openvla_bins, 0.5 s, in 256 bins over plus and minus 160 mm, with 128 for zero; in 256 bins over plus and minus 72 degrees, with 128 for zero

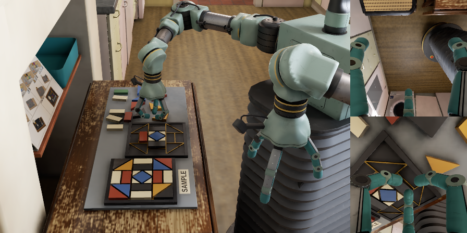R -79 1 1520, -1 85 52, 94 -18 31, 23, tips 0 -21 133, 17 9 132, -17 9 133. L 212 116 866, -1 85 52, -51 -45 73, 142, tips 0 82 147, 71 -41 147, -71 -41 147. Base. Camera 1600, 1 -85 -52

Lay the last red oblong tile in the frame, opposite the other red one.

73 120 168 128 152 143 73 128 128 127 128 128 128 128 128 128 128 128 128 128 128 128 255 128 128 128 128 128 128 128 128 128 128 128 128
